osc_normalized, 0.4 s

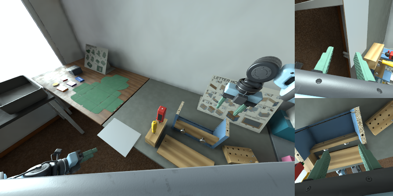R 398 -399 1057, 0 0 -100, -63 -78 -1, 62. L 314 294 814, 56 -57 -61, 23 -59 77, 46. Base. Head -3 45. Camera 122 -4 1425, 71 -4 -70, -5 -100 0

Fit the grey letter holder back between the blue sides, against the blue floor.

[0.000, 0.000, 0.000, 0.000, 0.000, 0.000, -0.12, 0.021, -0.035, -0.006, -0.137, -0.058, 0.056, 0.17, 0.000, 0.000, 0.000, 0.000, 0.000]
